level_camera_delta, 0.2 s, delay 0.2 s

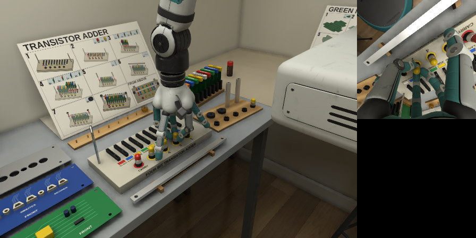R -22 391 590, 0 100 0, -73 0 69, 12, tips 0 -13 146, 89 -29 145, 9 12 146, -8 12 146, -94 -30 144. Base. Camera 441, -2 50 86, 100 4 0

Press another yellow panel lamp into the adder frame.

R505467503500500500517t500491500i517494490m505507500r495506500l486495490 B500500500
